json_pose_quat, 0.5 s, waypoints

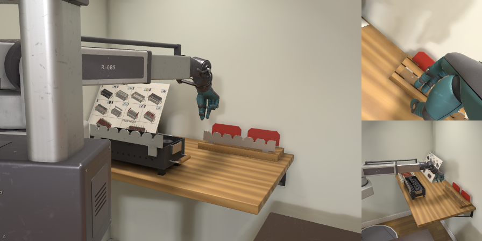R 701 -401 166, 0 1 -100, 93 -36 0, 20, tips 15 31 122, 24 65 123, 6 65 122, -9 32 78, -18 32 70. Base. Camera -675 -403 427, 98 7 -20, 8 -100 3
{"arm": {"position": [0.701, -0.401, 0.166], "rotation": [0.004, -0.824, -0.567, -0.002], "gripper": 0.020, "thumb": [0.015, 0.031, 0.122], "index": [0.024, 0.065, 0.123], "middle": [0.006, 0.065, 0.122], "ring": [-0.009, 0.032, 0.078], "little": [-0.018, 0.032, 0.070]}, "base": [0.000, 0.000, 0.000]}

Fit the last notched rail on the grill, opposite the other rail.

{"arm": {"position": [0.746, -0.547, 0.113], "rotation": [0.001, -0.834, -0.552, -0.001], "thumb": [0.015, 0.030, 0.122]}}
